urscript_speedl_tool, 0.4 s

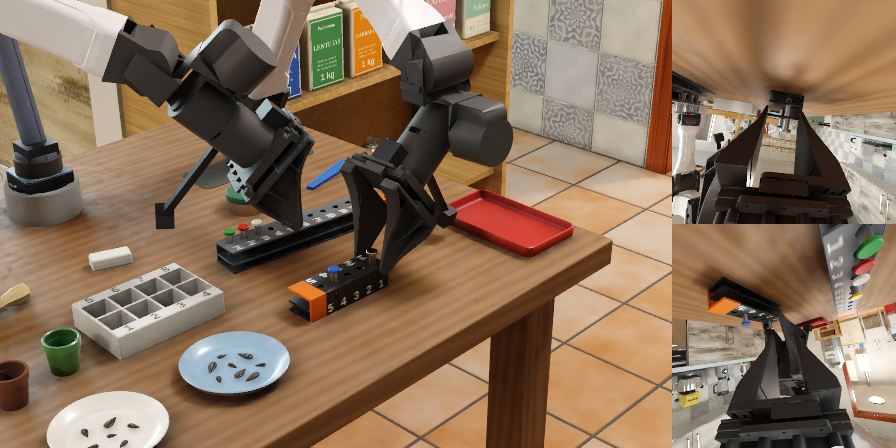R -67 569 1162, 69 69 21, -29 -1 96, 26. L 31 627 1164, -57 61 -54, 68 -1 -73, 40. Camera 1476, -1 45 90, 100 2 0

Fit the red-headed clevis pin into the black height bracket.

speedl(in_tool([0.069, 0.147, -0.050, -0.48, -0.08, -0.45]), a=5) # right
rq_move(168) # right
speedl(in_tool([0.000, 0.000, 0.000, 0.00, 0.00, 0.00]), a=5) # left
rq_move(154) # left
